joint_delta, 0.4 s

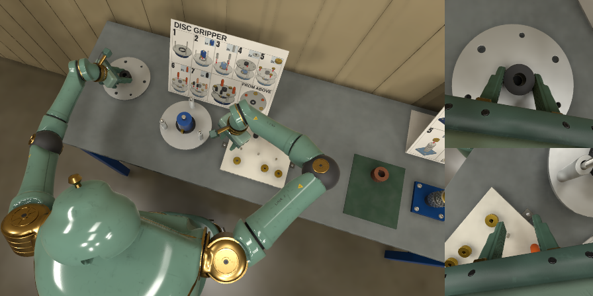R joints 106 47 -116 105 -98 80 -108, 434 -207 956, -15 17 -97, 68 73 2, 44. L joints 61 26 -43 49 -129 70 -61, 683 249 886, 42 -41 -81, -71 -71 -1, 44. Torso joints 350. Base. Camera 106 -219 2007, 28 3 -96, 13 -99 1

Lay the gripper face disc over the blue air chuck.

R527519449567431485400500 L498500500503497497504491 B500500500
